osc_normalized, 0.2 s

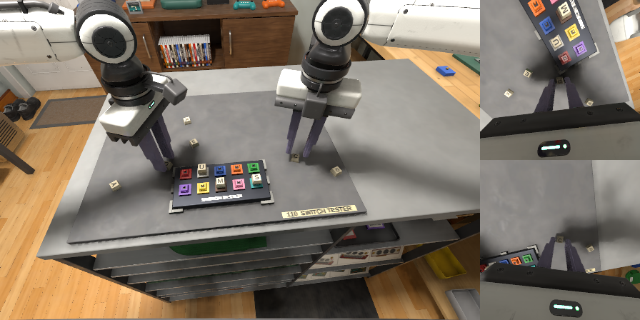R 462 -129 51, 0 0 -100, -27 -96 0, 26. L 439 166 39, 0 0 -100, -97 26 0, 26. Base. Head 0 52. Camera 145 0 413, 62 0 -79, 0 -100 0

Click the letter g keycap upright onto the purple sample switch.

[0.000, 0.000, 0.000, 0.000, 0.000, 0.000, 0.59, 0.000, 0.002, -0.055, 0.002, 0.001, 0.006, 0.70, 0.000, 0.000, 0.000, 0.000, 0.000]
